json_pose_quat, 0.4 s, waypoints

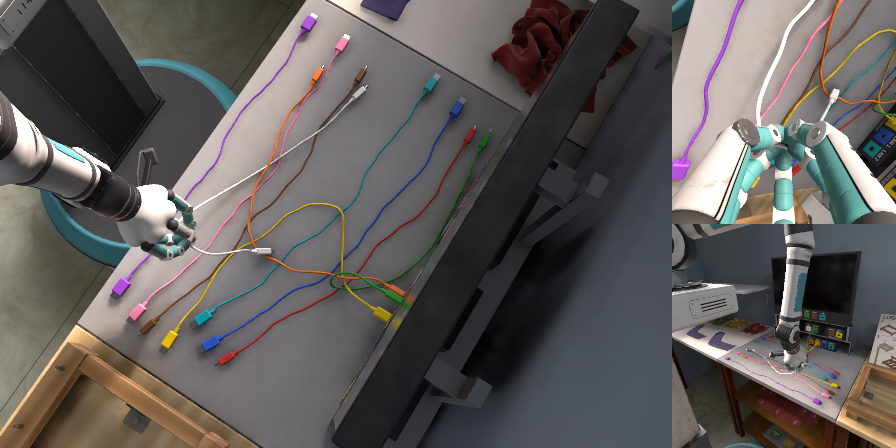R 404 -169 90, 43 9 -90, 83 -43 35, 4, tips 0 -10 145, 8 -3 145, 5 7 146, -7 9 145, -6 -2 145. Base. Camera 748 -245 1274, -11 19 -98, 85 53 1
{"arm": {"position": [0.404, -0.169, 0.090], "rotation": [0.081, 0.820, 0.526, 0.209], "gripper": 0.004, "thumb": [0.000, -0.010, 0.145], "index": [0.008, -0.003, 0.145], "middle": [0.005, 0.007, 0.146], "ring": [-0.007, 0.009, 0.145], "little": [-0.006, -0.002, 0.145]}, "base": [0.000, 0.000, 0.000]}

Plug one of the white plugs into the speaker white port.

{"arm": {"position": [0.426, -0.167, 0.140], "rotation": [0.081, 0.820, 0.526, 0.210], "gripper": 0.000, "thumb": [0.000, 0.001, 0.139], "index": [-0.006, 0.002, 0.136], "middle": [-0.005, -0.007, 0.135], "ring": [0.003, -0.004, 0.135], "little": [0.007, 0.003, 0.136]}}
